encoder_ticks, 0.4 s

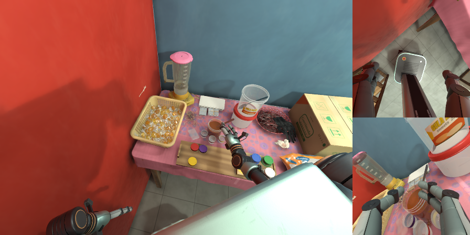R joints -17 23 76 57 21 101, 490 -475 137, 93 -29 -20, -35 -71 -61, 28, tips 0 -23 146, 12 22 146, -12 22 146. L joints -29 -5 124 7 -92 98, 272 179 130, 6 -19 -98, 17 -97 19, 126, tips 0 75 145, 12 -74 147, -12 -74 147. Torso joints 858. Base. Camera 121 -29 863, 57 -23 -79, -37 -93 0
1857,2312,2907,2694,2285,3203,28,0,-23,146,12,22,146,-12,22,146,1717,1992,3459,2122,1004,3163,126,0,75,145,12,-74,147,-12,-74,147,858,0,0,2048

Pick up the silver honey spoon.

1896,2270,2725,2468,2523,3505,28,0,-23,145,12,22,147,-12,22,147,1717,1992,3459,2122,1005,3163,126,0,75,145,12,-74,147,-12,-74,147,858,0,0,2048
